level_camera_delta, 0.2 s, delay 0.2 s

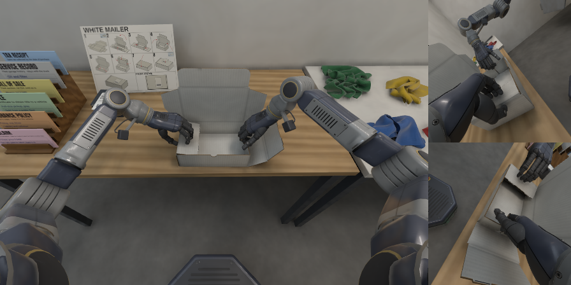R 166 531 420, 25 97 -3, -96 26 14, 0, tips 65 96 80, 23 80 105, 5 84 111, -13 78 106, -32 69 91. L -119 515 410, 27 96 0, -96 27 -2, 28, tips 16 -29 122, 21 -70 124, 4 -73 124, -12 -76 122, -28 -78 109. Base. Head 0 52. Camera 1376, 0 78 62, 100 0 0

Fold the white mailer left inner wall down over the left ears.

R501504499499500498500i500501501m500501501r500501501l500501500 L503504501500500501519t499514502i500493502m500499501r500500500l500500500 B500500500
